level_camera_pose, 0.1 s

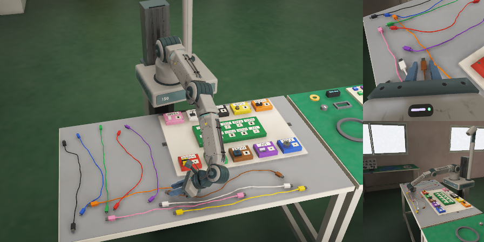R -36 1213 1088, -76 61 20, 25 0 97, 30. Base. Camera 1241, 0 62 79, 100 0 0
R491803522424561520525500597030 B500500500

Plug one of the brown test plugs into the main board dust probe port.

R490806522424561520525500597030
